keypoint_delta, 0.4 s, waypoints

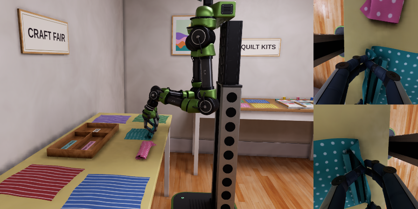R -14 472 1772, 23 97 -1, 97 -23 -10, 0, tips 0 -7 146, 12 4 147, -12 4 147. L -23 475 1618, 21 98 -1, -97 21 8, 0, tips 0 7 146, 12 -3 147, -12 -4 147. Base. Camera 1326, 0 18 98, 100 -1 0

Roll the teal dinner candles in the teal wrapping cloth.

R477496502522495499521492499t500518491i500486493m500486493 L471495503527494498525490498t500483492i500514493m500513494 B500500500
